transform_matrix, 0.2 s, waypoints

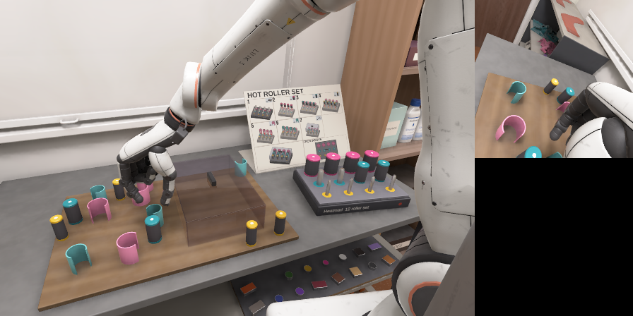R 446 405 140, -1 -2 -100, 26 96 -2, 24, tips 21 35 177, 21 99 178, 9 61 105, -14 57 94, -30 56 84. Base. Camera -115 283 540, 87 -12 -47, -13 -99 2
matrix: -0.965 0.263 -0.008 0.446 0.263 0.965 -0.022 0.405 0.002 -0.023 -1.000 0.140; gripper: 0.024; thumb: 0.021 0.035 0.177; index: 0.021 0.099 0.178; middle: 0.009 0.061 0.105; ring: -0.014 0.057 0.094; little: -0.030 0.056 0.084
base: 0.000 0.000 0.000

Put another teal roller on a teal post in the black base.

matrix: -0.965 0.262 -0.003 0.446 0.262 0.965 0.000 0.410 0.003 0.000 -1.000 0.128; index: 0.021 0.098 0.178
